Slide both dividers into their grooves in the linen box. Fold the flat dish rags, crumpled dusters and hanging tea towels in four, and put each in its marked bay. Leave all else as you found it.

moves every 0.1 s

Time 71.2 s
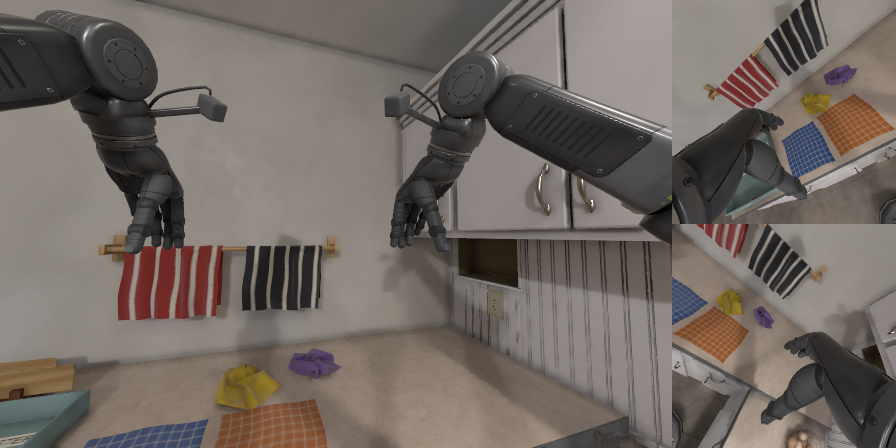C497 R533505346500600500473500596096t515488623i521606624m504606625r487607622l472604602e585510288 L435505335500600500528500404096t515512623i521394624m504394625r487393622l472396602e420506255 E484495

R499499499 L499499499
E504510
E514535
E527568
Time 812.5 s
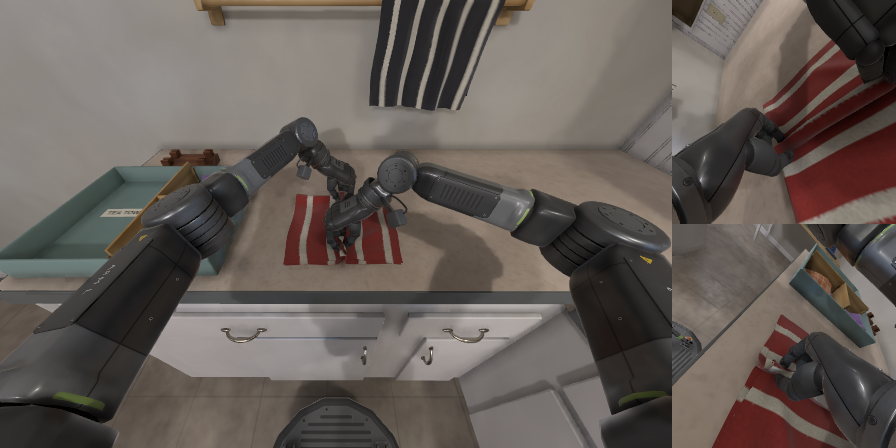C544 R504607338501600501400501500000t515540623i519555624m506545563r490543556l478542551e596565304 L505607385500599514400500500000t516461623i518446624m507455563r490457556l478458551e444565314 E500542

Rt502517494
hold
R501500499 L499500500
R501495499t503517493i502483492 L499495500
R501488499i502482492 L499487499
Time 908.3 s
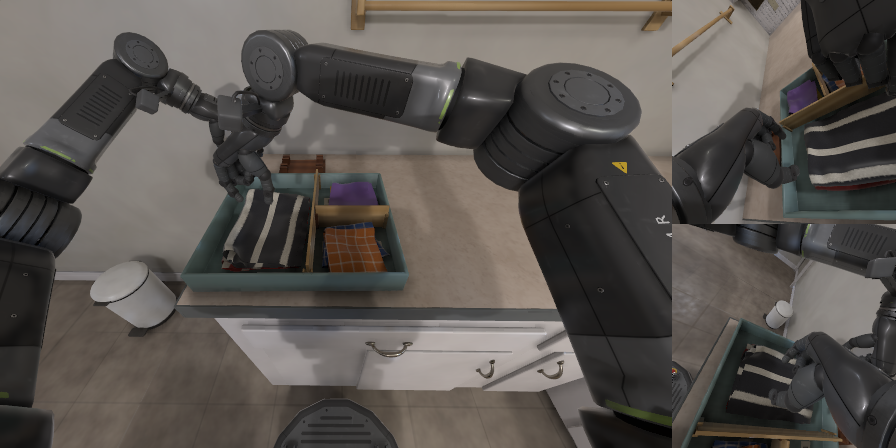C544 R464567335508600496404509525031t515516624i515578625m506544574r490540566l479539560e555527308 L447567376508599512404511473030t515485624i515422626m506457574r490459566l479461559e400552300 E500542

R541487493499515503500t500496500i500504500 L506487488496483501500t500504500i500496500
R541488493499515502500t500497500 L507488487496483501500
R541490494499515502500t500496500i500503500e541487487 L508489487496483501500t500504500i500497500
R541490495499516502500 L508491486496483500500
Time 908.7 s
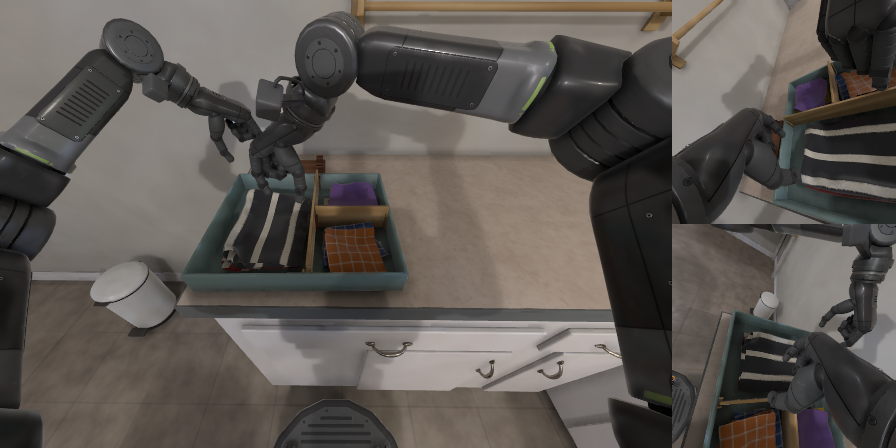C544 R479563333504600494411506544036t515512624i515582625m506544574r490540566l479539560e572522304 L449563371505600507413508451036t515489624i515418626m506457574r490459566l479461559e395550296 E500542

R541492495499516501500t500496500i500504500 L508492485496483500500t500504500i500496500e490493491
R541493495500516501500 L508493485496483500500e490491490
R540495495500516500500t500496500i500504500 L508494485496484500500t500504500i500495500
R541496496499516500500t500496500i500503500 L509496484496483500500t500503500
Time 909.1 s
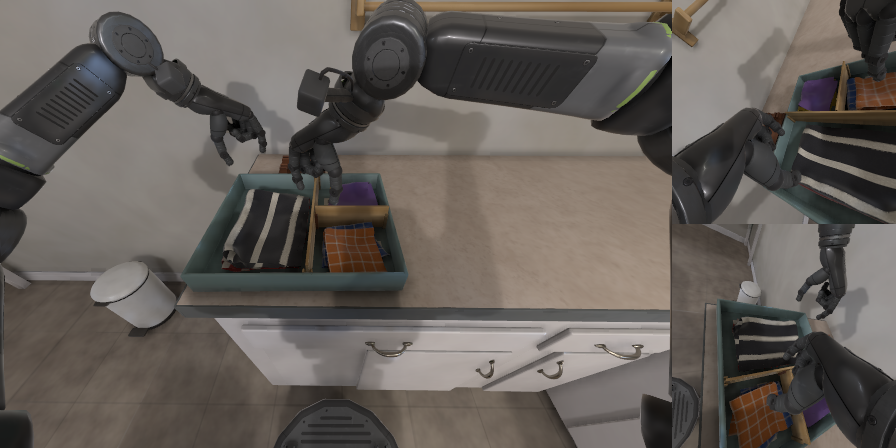C544 R494561331501600493422505563042t515508624i515586625m506544574r490540566l479539560e587518298 L452561366504600503426505433042t515492624i515414626m506457574r490459566l479461559e391547293 E500542

R541496496499516500500t500496500i500504500 L510496483496483500500t500505500i500496500
R541496497499516500500t500496500i500504500e530496479 L510496482496483500500i500497500
R540497496499516500500t500496500i500504500e528496478 L510496480496483500500t500505500i500495500
R540496496499517500500t500496500i500504500e527497478 L511496479497483500500t500504500
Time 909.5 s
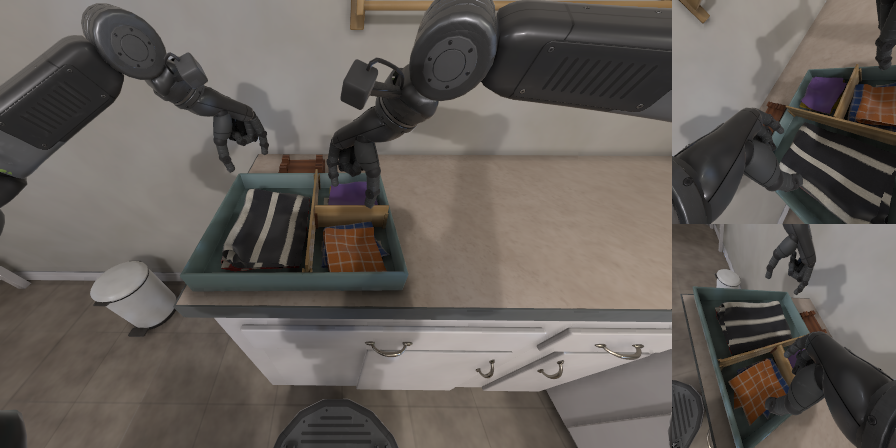C544 R508560330499600492436505576048t515504624i515590625m506544574r490540566l479539560e599517290 L455560360504600499441501419048t515497624i515410626m506457574r490459566l479461559e389545291 E500542

R540496496499517500500t500495500i500504500e527500478 L512496478497483500500t500505500i500495500
R540496496499517500500t500495500i500505500e525501478 L512498478496484500500t500504500
R540498497499517500500t500495500i500504500e523503479 L512498477496483500500t500505500i500495500
R539497497499517500500t500496500i500504500e523503478 L513498476497483500500t500504500
